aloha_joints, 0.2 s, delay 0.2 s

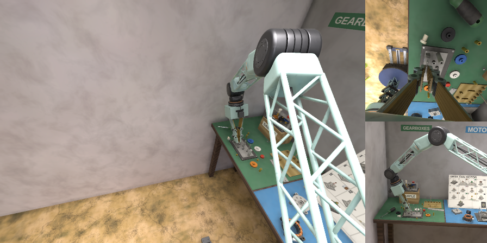R joints -25 58 75 -13 67 -12, 821 294 895, -21 -32 -92, 71 -70 9, 8. Torso joints 158. Camera 53 256 1598, 66 41 -63, 53 -85 0
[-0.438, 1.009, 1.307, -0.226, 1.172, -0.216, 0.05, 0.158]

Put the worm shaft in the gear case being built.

[-0.432, 1.020, 1.320, -0.219, 1.132, -0.220, 0.00, 0.158]
